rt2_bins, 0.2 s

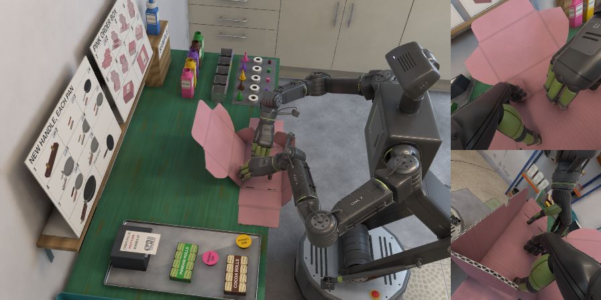R 474 -56 818, 13 1 -99, 0 100 1, 63, tips 15 8 124, 21 86 125, 4 86 125, -12 87 122, -27 89 109. L 492 64 831, 8 -22 -97, -100 4 -9, 86, tips 15 3 125, 21 -97 126, 4 -97 125, -12 -98 122, -27 -95 107. Base. Camera 495 1230 2160, 7 -69 -72, -99 -12 2

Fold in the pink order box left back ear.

0 128 128 128 128 128 128 68 128 128 128 128 128 128 128 128 128 128 128 128 128 128 128 127 130 129 127 129 126 27 128 128 128 128 128 128 128 128 128 128 128 128 128 128 128 128 128 128
